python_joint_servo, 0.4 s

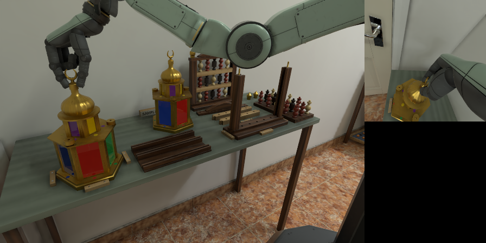R joints 21 59 61 14 -84 -1, 854 -209 275, 5 19 -98, 97 -23 0, 7, tips 15 37 148, 22 71 151, 8 54 84, -13 50 75. Torso joints 579. Base. Camera 680 382 423, -16 -89 -43, -98 19 -1
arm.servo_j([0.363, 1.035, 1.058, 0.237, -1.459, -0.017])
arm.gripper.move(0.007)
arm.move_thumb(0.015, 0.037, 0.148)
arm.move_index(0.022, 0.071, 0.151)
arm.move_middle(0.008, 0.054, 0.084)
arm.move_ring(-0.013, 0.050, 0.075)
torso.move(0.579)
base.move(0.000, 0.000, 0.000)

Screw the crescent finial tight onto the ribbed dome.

arm.servo_j([0.364, 1.034, 1.059, 0.232, -1.461, -0.014])
arm.gripper.move(0.014)
arm.move_thumb(0.021, 0.033, 0.148)
arm.move_index(0.020, 0.077, 0.150)
arm.move_middle(0.008, 0.054, 0.083)
arm.move_ring(-0.013, 0.050, 0.074)
base.move(0.000, 0.000, -0.001)
